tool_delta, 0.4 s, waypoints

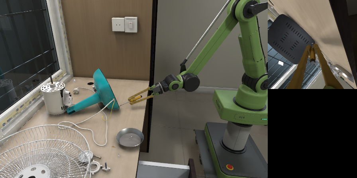R -15 558 928, -92 36 -18, 40 80 -45, 8. Camera 606, 0 46 89, 100 0 0

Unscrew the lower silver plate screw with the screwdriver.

R498497501501500412492
